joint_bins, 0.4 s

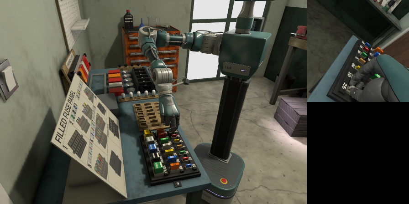R joints 101 51 -115 106 87 -31 7, 555 -86 55, 5 6 -100, 65 76 8, 0, tips 15 39 124, 24 53 126, 7 54 125, -10 43 56, -22 42 51. Torso joints 641. Camera 1115 226 556, -70 -51 -51, -59 81 0

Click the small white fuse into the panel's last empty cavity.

122 127 127 126 123 132 130 0 128 128 128 128 128 128 128 128 128 128 128 128 128 128 128 128
